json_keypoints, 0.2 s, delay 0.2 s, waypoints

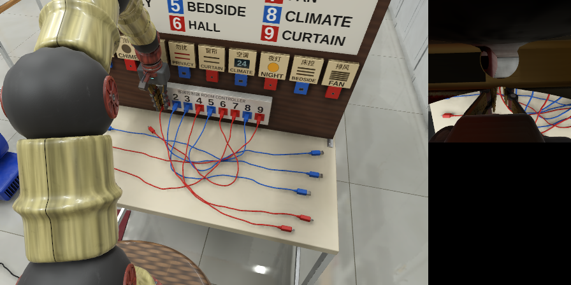R 748 158 100, 11 -1 -99, -6 -100 0, 12. Camera -42 -174 820, 66 12 -74, 17 -99 -1
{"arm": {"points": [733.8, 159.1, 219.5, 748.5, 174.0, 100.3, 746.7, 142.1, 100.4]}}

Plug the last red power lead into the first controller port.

{"arm": {"points": [737.0, 158.7, 219.1, 754.1, 168.0, 100.3, 753.0, 147.9, 100.3]}}
